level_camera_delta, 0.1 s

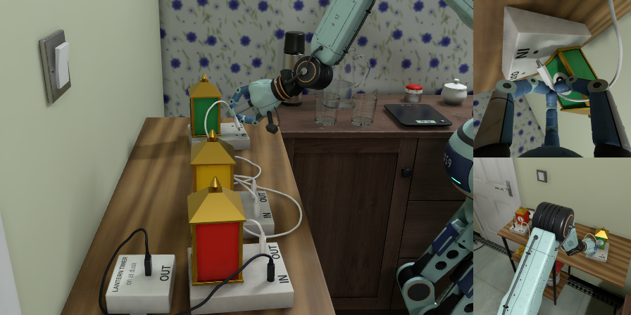R -12 410 1229, -77 52 38, -61 -76 -20, 3, tips 0 -12 132, 12 5 132, -4 1 132. Base. Camera 493, 0 40 92, 100 -1 0

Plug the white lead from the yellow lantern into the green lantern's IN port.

R500500500500500500497t500501499i496499498m503499498 B500500500
